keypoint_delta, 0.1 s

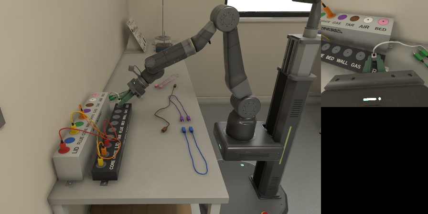R -188 504 1018, -73 63 -27, -35 0 94, 13. Base. Camera 567, 0 46 89, 100 0 0

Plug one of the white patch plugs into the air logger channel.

R497512499500505514508505490 B500500500
